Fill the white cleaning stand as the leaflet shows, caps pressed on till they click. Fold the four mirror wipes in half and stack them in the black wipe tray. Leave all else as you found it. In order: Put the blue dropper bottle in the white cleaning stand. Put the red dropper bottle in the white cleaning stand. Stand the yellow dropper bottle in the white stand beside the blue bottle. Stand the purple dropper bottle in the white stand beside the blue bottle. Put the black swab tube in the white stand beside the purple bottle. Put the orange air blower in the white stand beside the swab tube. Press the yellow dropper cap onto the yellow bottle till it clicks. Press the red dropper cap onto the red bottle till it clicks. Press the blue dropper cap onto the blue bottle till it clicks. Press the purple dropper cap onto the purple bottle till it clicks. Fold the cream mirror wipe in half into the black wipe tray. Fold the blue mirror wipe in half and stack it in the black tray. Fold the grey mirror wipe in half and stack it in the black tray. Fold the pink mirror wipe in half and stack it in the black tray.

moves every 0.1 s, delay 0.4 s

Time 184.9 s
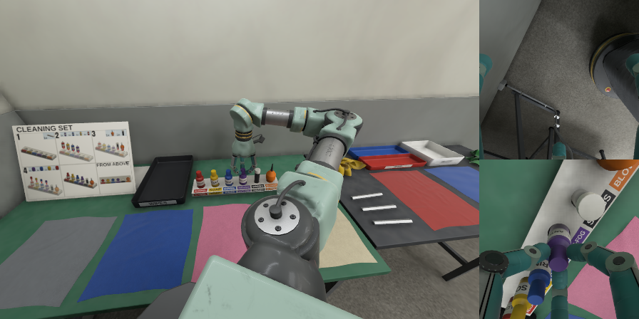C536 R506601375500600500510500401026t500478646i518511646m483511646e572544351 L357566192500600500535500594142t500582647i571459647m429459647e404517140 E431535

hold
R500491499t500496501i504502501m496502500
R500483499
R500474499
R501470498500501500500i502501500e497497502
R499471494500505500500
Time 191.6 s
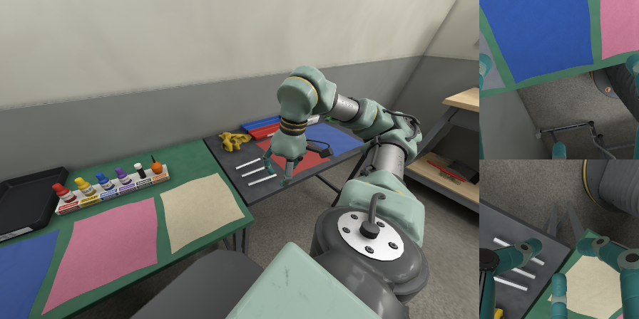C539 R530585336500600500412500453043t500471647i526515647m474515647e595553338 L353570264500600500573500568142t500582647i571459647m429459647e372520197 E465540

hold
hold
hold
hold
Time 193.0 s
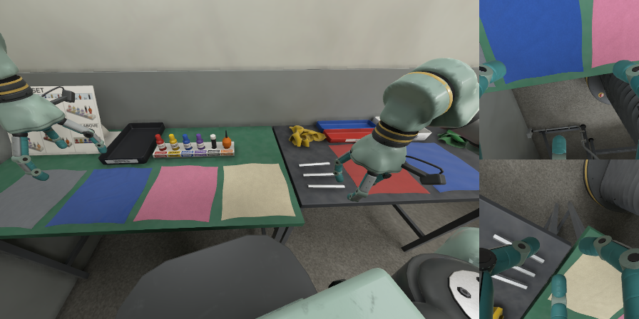C543 R573584314502600500400502496048t500468647i528516647m472516647e631553292 L395569328497600501592502540116t500567647i556467647m444467647e375518261 E483543

R490505510500500497500 L538508508501488502500t500492500i490506500m510506500
R490505510e489499516 L538509508501488502500t500491500i490506500m510506500e513503517
R490505510501500498500e490498515 L537509507501487502500t500491500i489506500m511506500e519506525
R490505510501500498500e490497513 L536509507501487502500t500491500i491505500m509505500e521507526
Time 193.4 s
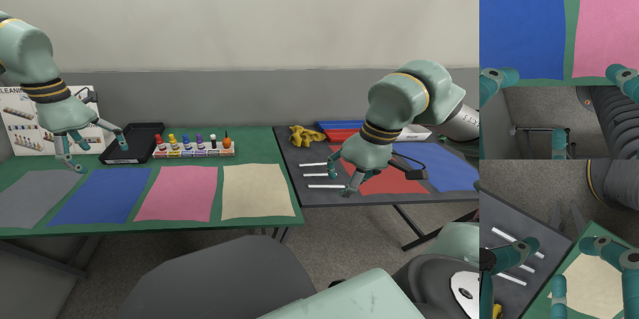C543 R570585318504600500400504495048t500468647i528516647m472516647e628554298 L409571331495600501584504554092t500559647i544474647m456474647e380518269 E483543

R490506510e489499514 L536511507500488502500t500488500i495503500m505503500e523508526
R490506510500499498500e489499514 L536511507501488501500t500488500i497502500m503502500
R490506511500500498500e489497513 L536512506501488502500t500495499i498501499m502501499
R490507510500500498500e489498513 L535512505501488502500t500494498i490506497m510506497
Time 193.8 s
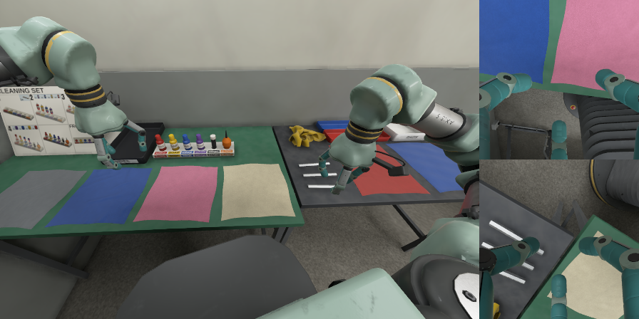C543 R566588322507600500400507495048t500468647i528516647m472516647e624553303 L422574334492600501575505566066t500548647i532481647m468481647e387520277 E483543

R490507510501500498500e488498513 L535513504501488502500t500496500i499500500m501500500
R490507510501499498500e488500513 L534513504501488502500t500495499i495503498m505503498
R489507511501500498500e488498513 L534513504501488502500t500489497i490506496m510506496
R489508511500500498500e488499513 L533513504501488501500t500499501i504498501m496498501
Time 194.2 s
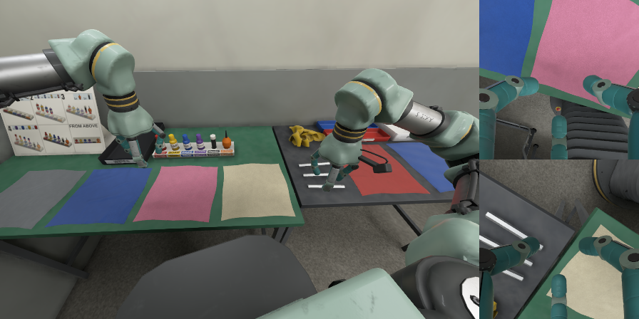C543 R563590326510600500401510495048t500468647i528516647m472516647e621552307 L435579337489599501564506576051t500537647i528484646m472484646e395522285 E483543

R489508511500500498500 L533513504501490501500
R489508511 L532514503501493501500t500505502
R489509511 L532516503
R489510512 L532518503m499499500
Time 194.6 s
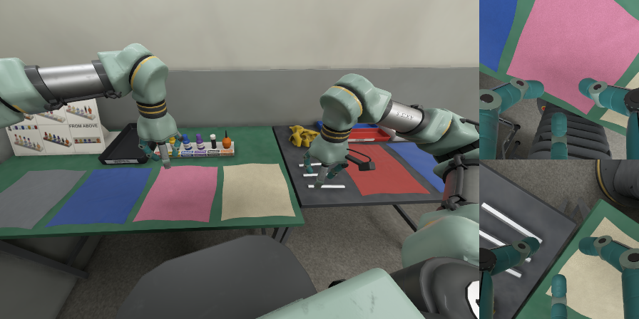C543 R560594330512599501401512495048t500468647i528516647m472516647e617552311 L448584339487599499552507585032t500528644i519489644m481489644e404525292 E483543

R489512512 L531520502
R489513512 L530521502
R489514512 L530523502
R489515512 L530524502
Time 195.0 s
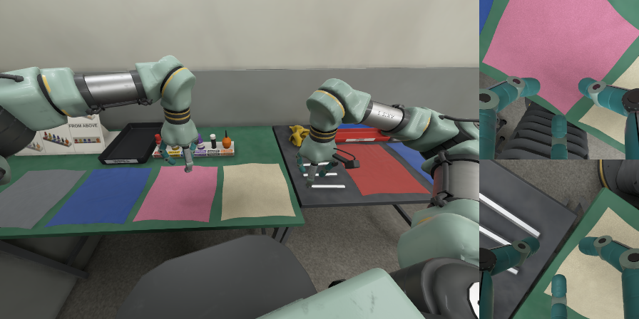C543 R556597335514599500401514494048t500468647i528516647m472516647e613553315 L459589340485599499545507589048t500532647i528484647m472484647e413529298 E483543

R489516512 L529526502
R489517512 L528526501
R489515511 L526525501
R491513510 L522521500
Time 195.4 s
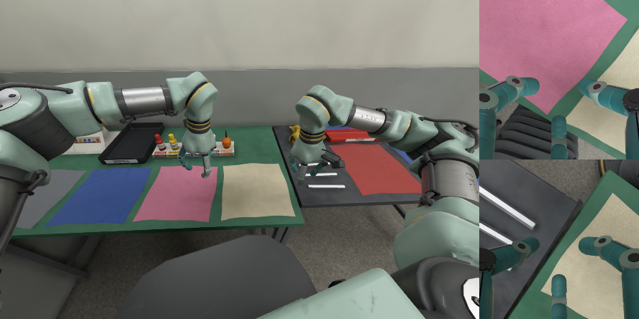C543 R552602339514599500401514495048t500468647i528516647m472516647e609556318 L470597342485599499545507589048t500532647i528484647m472484646e422534303 E483543

R493509507 L516516500
R495506505 L511511499
L506505499
R498500500
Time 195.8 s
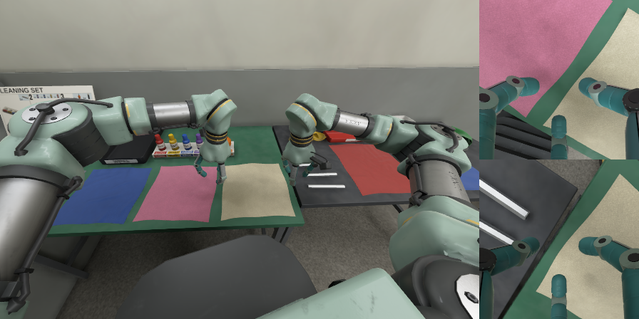C543 R549608344514599500401514494048t500468647i528516647m472516647e606559321 L480607342485599499545508589048t500532647i528484647m472484646e430541306 E483543

L500499498
hold
hold
hold
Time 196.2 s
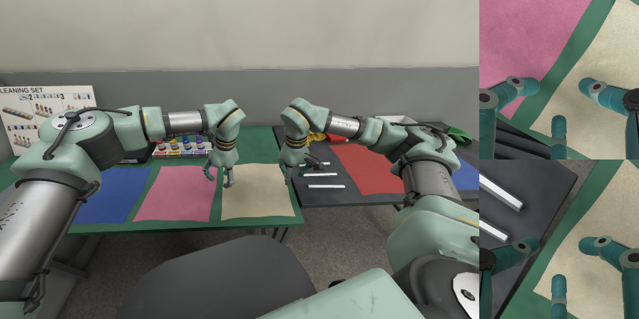C543 R547611346514599500401514494048t500468647i528516647m472516647e604560322 L484611343486599499545507589048t500532647i528484647m472484646e433543307 E483543

hold
L499498498
hold
hold
L499498498
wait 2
R499506499 L500506499
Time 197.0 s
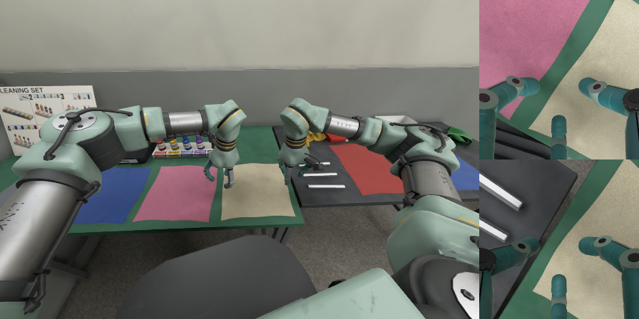C543 R547611346514599501401514494048t500468647i528516647m472516647e604560322 L484611342486599499545507589048t500532647i528484647m472484646e433543307 E483543

R499513498 L500513499
R498518498 L500519499
R498519499 L499519499
R498519499 L499519499
R499518499 L500518499
R499512498 L500512499
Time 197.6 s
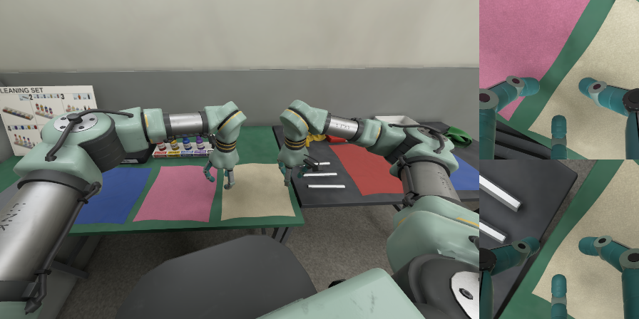C543 R547614346514599501401514495048t500468647i528516647m472516647e604563322 L484614342486599499545507589048t500532647i528484647m472484646e433546307 E483543

hold
hold
hold
R499499499 L499500498
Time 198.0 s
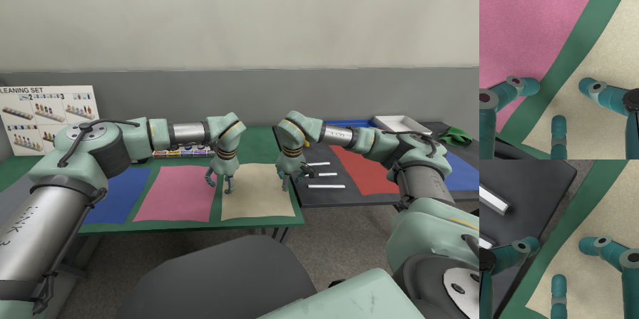C543 R546621346514599501401514494048t500468647i528516647m472516647e604567321 L485621343486599499545507589048t500532647i528484647m472484646e433550307 E483543

R500500499
R500501499 L499501499
R500502499 L499501499
L500502499
R499501499 L500502499
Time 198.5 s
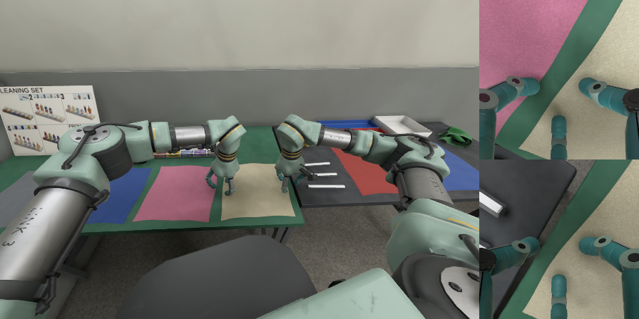C543 R546622346514599501401514494048t500468647i528516647m472516647e604567321 L485622342486599499545507589048t500532647i528484647m472484646e433551307 E483543

hold
hold
hold
hold
